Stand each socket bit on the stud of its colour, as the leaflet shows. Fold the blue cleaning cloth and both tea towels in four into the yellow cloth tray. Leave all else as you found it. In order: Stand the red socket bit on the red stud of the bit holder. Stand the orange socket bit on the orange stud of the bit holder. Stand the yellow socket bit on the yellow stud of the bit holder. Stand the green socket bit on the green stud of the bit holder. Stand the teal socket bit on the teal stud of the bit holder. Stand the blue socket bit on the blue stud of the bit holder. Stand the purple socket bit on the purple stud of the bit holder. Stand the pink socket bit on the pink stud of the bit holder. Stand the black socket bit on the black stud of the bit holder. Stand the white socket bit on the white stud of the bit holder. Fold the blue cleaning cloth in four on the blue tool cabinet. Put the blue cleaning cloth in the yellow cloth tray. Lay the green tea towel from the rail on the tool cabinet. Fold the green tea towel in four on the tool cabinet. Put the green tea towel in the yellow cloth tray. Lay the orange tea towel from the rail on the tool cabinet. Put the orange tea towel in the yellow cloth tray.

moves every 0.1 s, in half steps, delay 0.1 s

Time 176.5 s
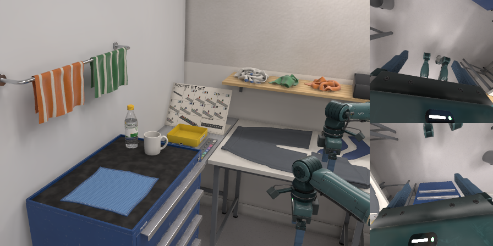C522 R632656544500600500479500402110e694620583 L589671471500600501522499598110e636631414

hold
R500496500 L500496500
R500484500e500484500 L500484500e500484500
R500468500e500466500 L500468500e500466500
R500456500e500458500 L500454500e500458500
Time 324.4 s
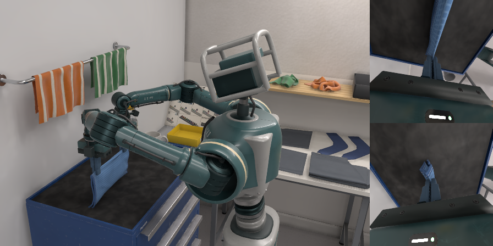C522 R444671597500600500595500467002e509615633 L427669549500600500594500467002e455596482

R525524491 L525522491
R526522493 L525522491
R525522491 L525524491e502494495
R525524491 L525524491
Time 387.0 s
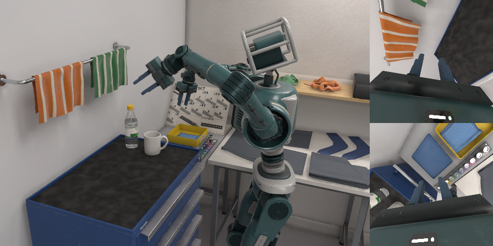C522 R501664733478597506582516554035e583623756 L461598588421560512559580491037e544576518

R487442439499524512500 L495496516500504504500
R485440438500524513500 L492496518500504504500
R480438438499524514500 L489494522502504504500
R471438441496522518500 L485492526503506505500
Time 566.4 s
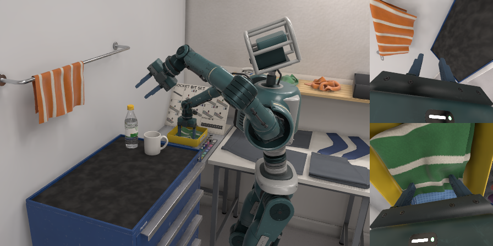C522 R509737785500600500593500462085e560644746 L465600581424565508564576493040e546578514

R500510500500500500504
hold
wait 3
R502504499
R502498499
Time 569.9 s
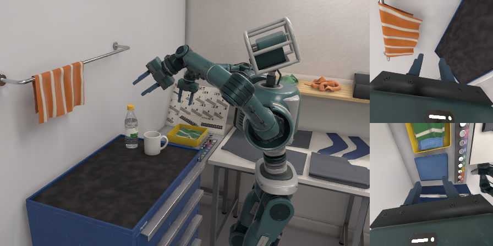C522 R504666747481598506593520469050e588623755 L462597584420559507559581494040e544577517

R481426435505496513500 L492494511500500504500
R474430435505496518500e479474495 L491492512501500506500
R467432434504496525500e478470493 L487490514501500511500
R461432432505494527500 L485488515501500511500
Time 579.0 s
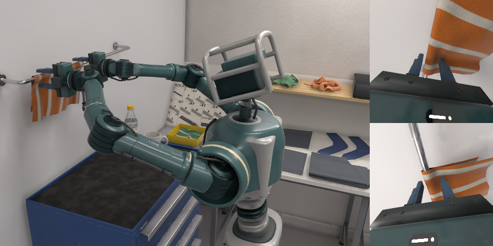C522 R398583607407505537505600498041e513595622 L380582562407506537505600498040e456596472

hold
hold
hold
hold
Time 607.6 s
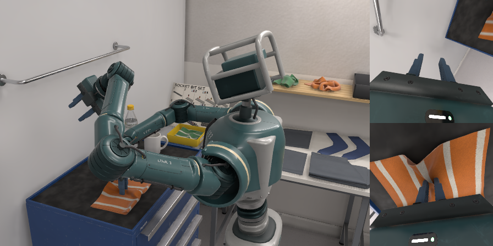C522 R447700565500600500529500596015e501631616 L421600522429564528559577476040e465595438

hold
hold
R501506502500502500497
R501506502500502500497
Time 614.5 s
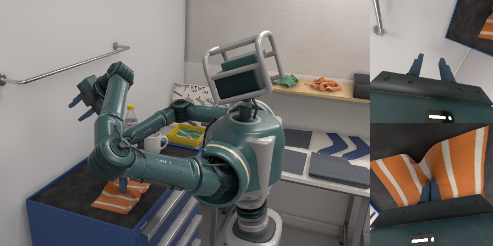C522 R447699565500600500530500595003e501631616 L421600522429564528559577476040e465595438

R500484500
R500484500
R500484500
R500488500
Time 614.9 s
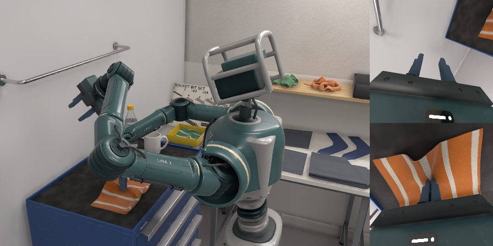C522 R447696565499600500530500595003e501629616 L421600522429564528559577476040e465595438

R500490500
hold
hold
hold
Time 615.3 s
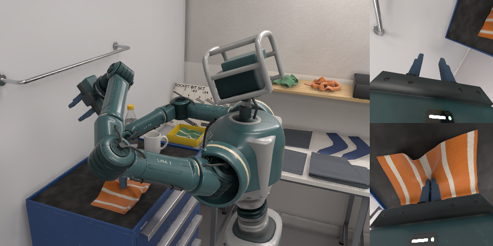C522 R447694565500600500530500595003e501628616 L421600522429564528559577476040e465595438

R500494500
R500488500
R500482500
R500478500
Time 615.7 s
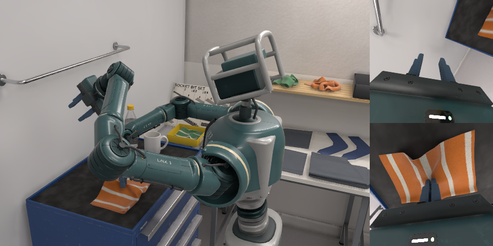C522 R447692565500600500530500595003e501628616 L421600522429564528559577476040e465595438

R500474500
R500474500
R500476500
R500478500
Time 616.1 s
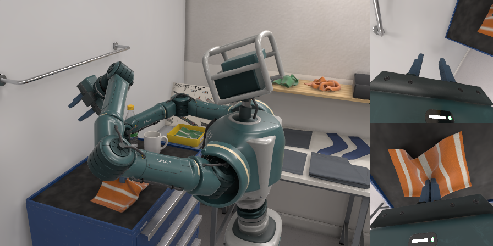C522 R447686565499600500530500595003e502625617 L421600522429564528559577476040e465595438

R500480500
R500486500
R500492500
hold
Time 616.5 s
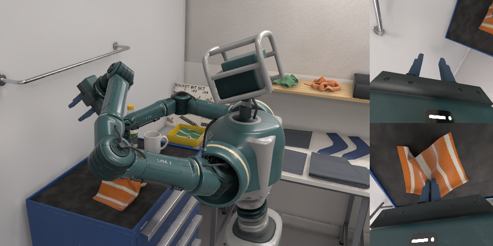C522 R447683565500600500530500595003e502623617 L421600522429564528559577476040e465595438

hold
hold
R502496499497498495500
R504490498495498491500
R504482498495500487500
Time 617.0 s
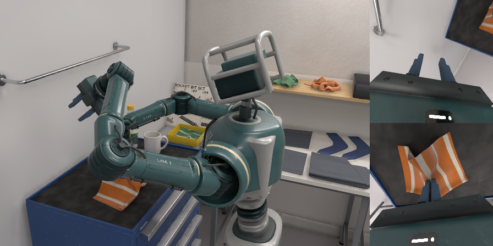C522 R448682565501600500529500596003e502623617 L421600522429564528559577476040e465595438

R505478497493500483500
R504478498493500483500
R504478498494500485500
R504476498495500487500
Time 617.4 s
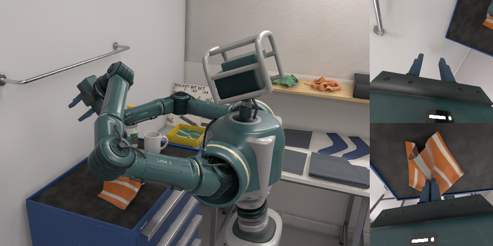C522 R448678565512599495529501596003e500622614 L421600522429564528559577476040e465595438

R504476498496500488500
R502480499497500490500
R502488499498500492500
R500494500498500496500
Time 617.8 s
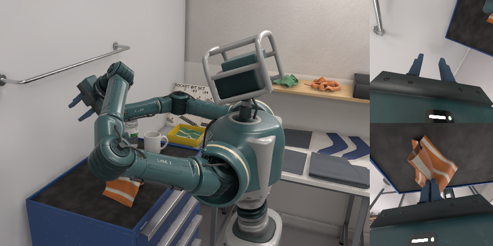C522 R449673565521597492530502595003e499621611 L421600522429564528559577476040e465595438

hold
hold
hold
R500492500
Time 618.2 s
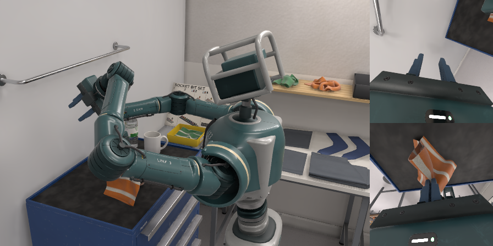C522 R449672565523597491530502595003e499621611 L421600522429564528559577476040e465595438

R503484501501500502500
R503474501502500504500
R502466499
R502462499501500502500
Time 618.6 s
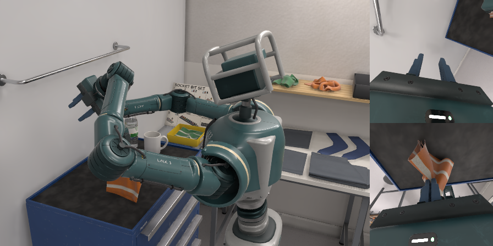C522 R449667565521597492530502595003e499619612 L421600522429564528559577476040e465595438

R503464501502500504500
R505464502502500504500
R506464503502502504500
R508464507502502504500
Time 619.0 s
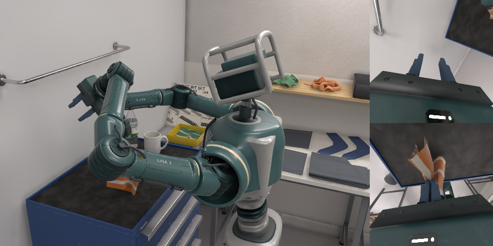C522 R450659565519598493530501595003e500615612 L421600522429564528559577476040e465595438

R511466508502502504500
R511466508502502504500
R511466508502502504500
R512466509502502504500
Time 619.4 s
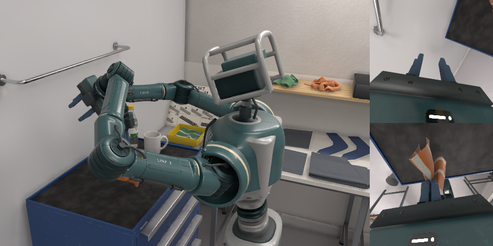C522 R453652566516599494532501595003e502610614 L421600522429564528559577476040e465595438

R513468511502500504500e513476511
R516470512502500504500e518466513
R518472513502502504500e522464515 Le505494497
R519476515502504504500e521474518
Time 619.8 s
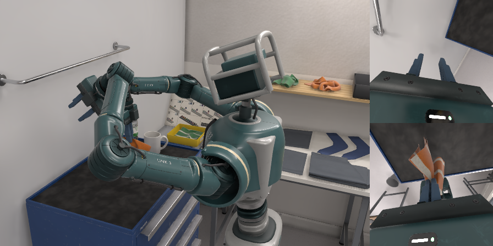C522 R456645569513599495532500595003e506605617 L421600522429564528559577476040e465595438

R521478518e519482519
R522478520501502502500
R522478520502502504500
R523478517502502504500
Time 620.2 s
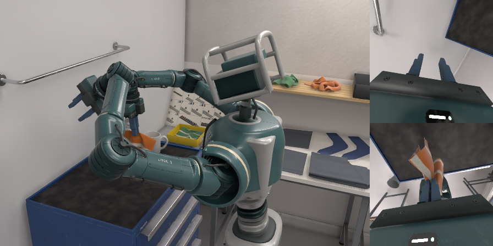C522 R460640573510599496534500594003e510600622 L421600522429564528559577476040e466594438

R524476519501504502500
R522478520501504502500e529480521
R521480518502502504500e531470515
R517482516e525478512
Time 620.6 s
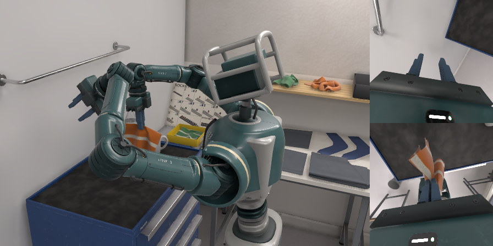C522 R465635577508600497537500593003e516597626 L421600522429564528559577476040e466594438

R513488511501502502500
R506494506
hold
hold
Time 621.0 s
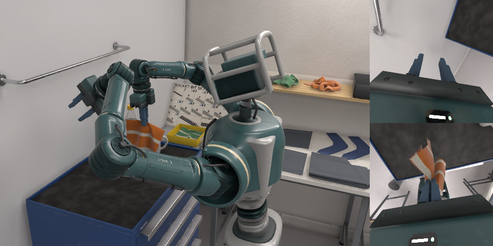C522 R468633579506600498537500593003e520594628 L421600522429564528559577476040e466594438

hold
hold
hold
hold
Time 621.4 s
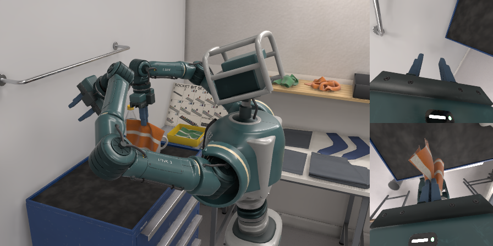C522 R468632579506600498537500593003e520594628 L421600522429564528559577476040e466594438

hold
hold
hold
hold
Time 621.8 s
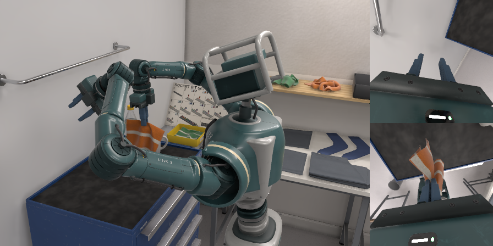C522 R468633579506600498537500593003e520594628 L421600522429564528559577476040e466594438

hold
hold
hold
hold
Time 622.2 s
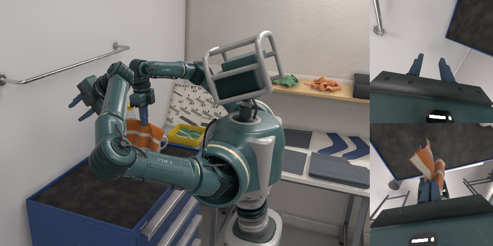C522 R468633579506600498537500593003e520594628 L421600522429564528559577476040e466594438

hold
hold
hold
hold
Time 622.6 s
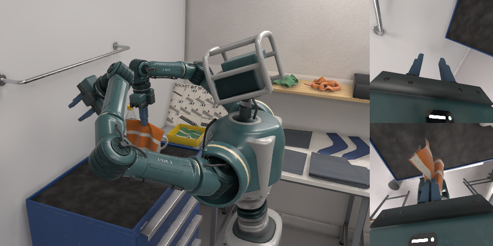C522 R468633579506600498537500593003e520594628 L421600522429564528559577476040e466594438

hold
hold
hold
B500499500
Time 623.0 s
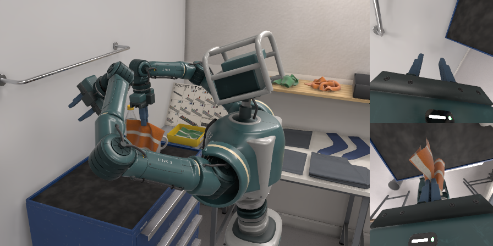C522 R468633579506600498537500593003e520594628 L421600522429564528559577476040e466594438

B500497501
B499493503
B498490504
B498487505
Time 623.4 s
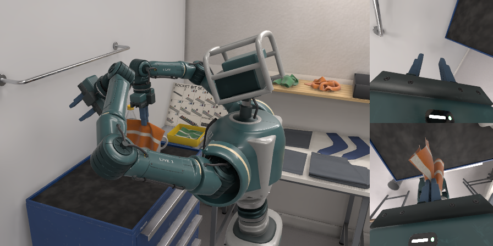C522 R468633580506600498537500593003e520594629 L422600523429564528560577476040e467594439

B498484506
R500500500 B498481508
B497479509
B496476509
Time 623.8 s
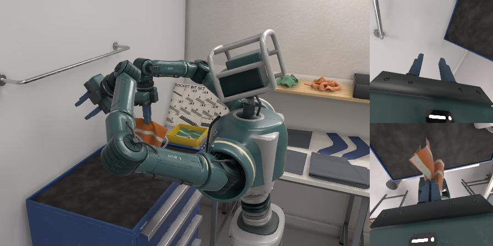C522 R471633585506600498535500594003e521594635 L426600527428564527560577478040e472594443

B496473510
B496471511
B496470512
B496468513
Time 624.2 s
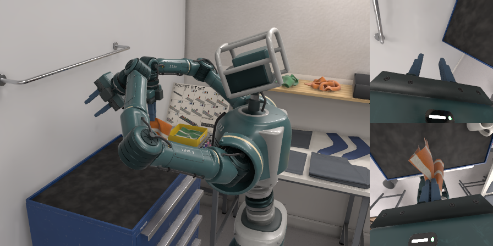C522 R475633593507600498532500595003e523594644 L432600533427564524561577480040e480594450

B496466514
B496464514
B495463515
B495462515
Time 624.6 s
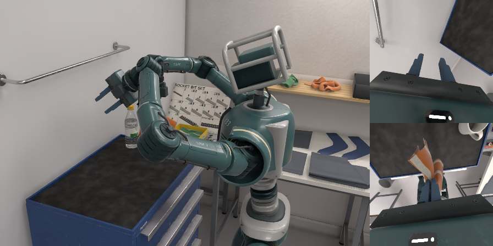C522 R479632603507600498528500596003e525594655 L438600541426564521562577482040e490594460

B495462515
B495462515
B495461515
B495461515
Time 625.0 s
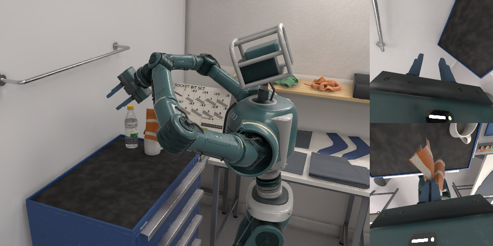C522 R484633614507600499523500597003e527594668 L446600550425564518562577485040e501594472

B495462515
B495463515
B495464515
B495464514
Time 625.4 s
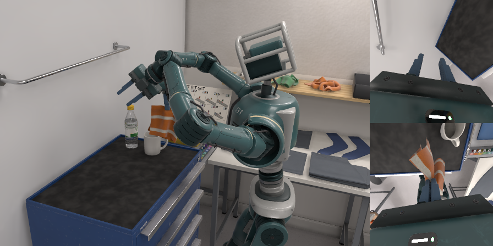C522 R488632625507600499519500598003e529594682 L453600560425564514563577488040e512594484

B496465514
B496467513
B496469512
B496471511
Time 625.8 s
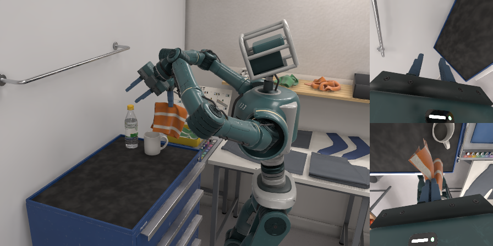C522 R490633635507600499515500599003e529594694 L459600569424564511563577491040e521594496

B496474511
B497476510
B497478509
B497481507
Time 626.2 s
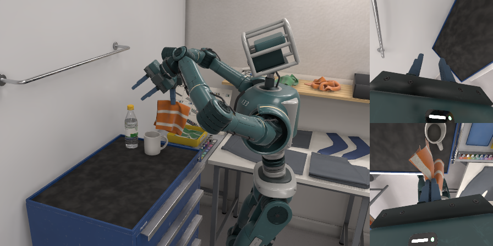C522 R493632643507600499512500599003e529594703 L463600576424564508564577493040e527594505

B498484506
B498487505
B499490504
B499493503
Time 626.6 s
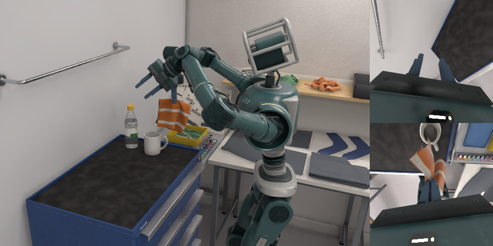C522 R494633648507600499510500600003e529594709 L465600580424564507564577494040e531594511

L500500500 B499496502
hold
hold
hold
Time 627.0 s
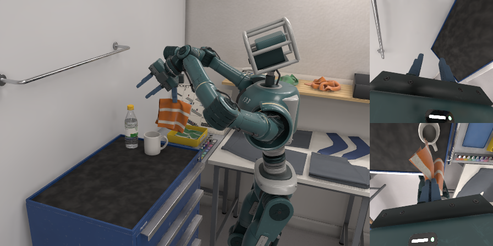C522 R494632649507600499509500600003e529594711 L466600581424564507564577494040e533594513

hold
hold
hold
hold
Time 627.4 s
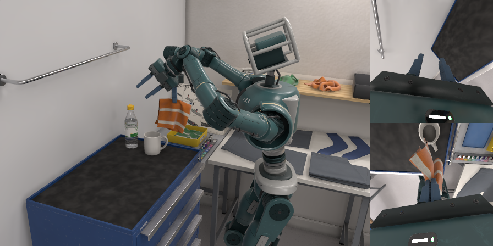C522 R494632649507600499509500600003e529594711 L466600581424564507564577494040e533594513

hold
hold
R501500502
R503502514
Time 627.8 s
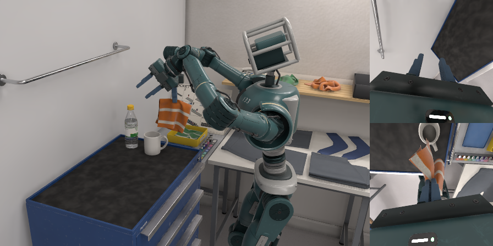C522 R494633649507600499509500600003e529594711 L466600581424564507564577494040e533594513

R506502528500502500500
R511504546499504498500
R516506559501504497500
R516508564501504497500
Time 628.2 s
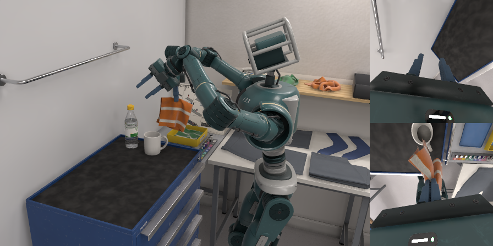C522 R496633656507600499511500599003e532595716 L466600581424564507564577494040e533594513

R516506564501504497500
R515506562501504497500
R516506564502504499500
R516506564502504499500
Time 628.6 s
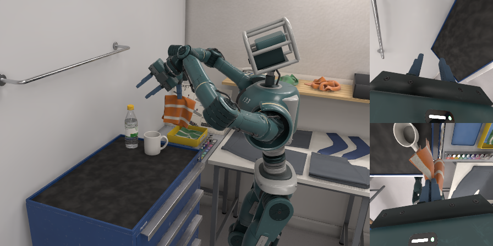C522 R499635671509600499515499599003e538598727 L466600581424564507564577494040e533594513

R516506564501504497500e541504539
R516506564501504497500e547494536
R515506562501504497500e543502534
R515508562501504497500e538514532
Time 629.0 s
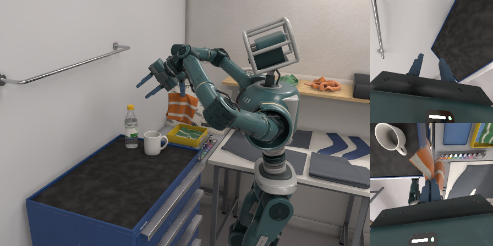C522 R503636685510599499518499598003e548599736 L466600581424564507564577494040e533594513

R512510564502504499500e537520530
R509514563502504499500e536520528
R511516562504504498500
R509518563504504498500
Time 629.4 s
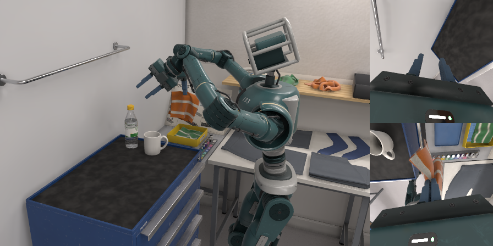C522 R506639699511599500521498598003e556603743 L466600581424564507564577494040e533594513

R506520562504504498500
R506522562503504496500
R506522562503506496500
R506520562504506498500
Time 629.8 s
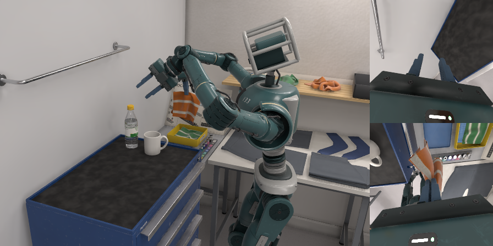C522 R508644713514599501524496597003e562608747 L466600581424564507564577494040e533594513

R508520562504504498500
R506520562504504498500
R506520562504504498500
R506520562504504498500
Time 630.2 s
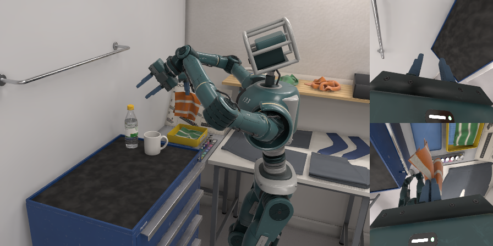C522 R509648727515599503528493596003e568612750 L466600581424564507564577494040e533594513

R506522562504504498500
R506522562505504497500
R506520562505506497500e516504505
R508520562504506498500
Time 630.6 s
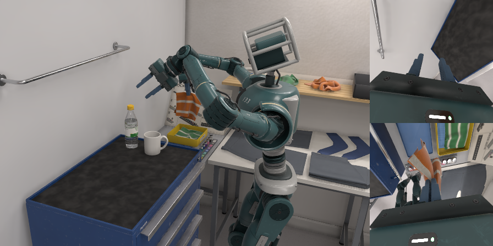C522 R511653741517598505530490595003e572616752 L466600581424564507564577494040e533594513

R508520562504504500500
R506522562504504498500
R506522562504504498500
R507526560504504498500
